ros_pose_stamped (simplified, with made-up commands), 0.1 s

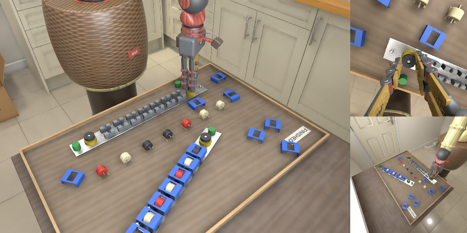R 491 -17 55, -1 0 -100, 21 -98 0, 27. Base. Camera 940 -641 599, -48 57 -67, 78 63 -2
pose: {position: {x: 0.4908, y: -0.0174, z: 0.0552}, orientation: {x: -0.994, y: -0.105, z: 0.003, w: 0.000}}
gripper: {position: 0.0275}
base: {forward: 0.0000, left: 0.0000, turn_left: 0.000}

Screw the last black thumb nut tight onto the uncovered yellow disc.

pose: {position: {x: 0.4904, y: -0.0173, z: 0.0547}, orientation: {x: -0.996, y: -0.088, z: 0.003, w: 0.000}}
gripper: {position: 0.0425}
